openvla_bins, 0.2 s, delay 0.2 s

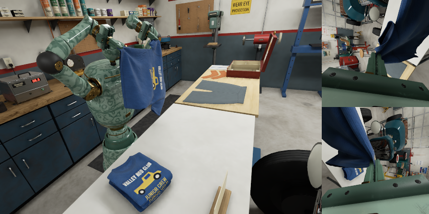R -201 -289 793, 78 60 -15, 40 -67 -63, 3. L -32 -444 1065, 77 62 -13, -42 65 63, 3. Base. Camera 631, -8 -89 -45

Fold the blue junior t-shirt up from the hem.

133 127 131 127 128 129 0 133 128 132 128 128 128 0 108 129 128
